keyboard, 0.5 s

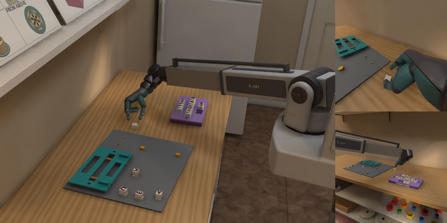R -100 904 1687, 9 79 -60, -99 0 -15, 18, tips 15 22 122, 15 73 123, 6 37 87, -8 32 79, -18 32 70. Base. Camera 1753, 2 46 89, 100 -5 0

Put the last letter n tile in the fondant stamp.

> a1 f6 s1
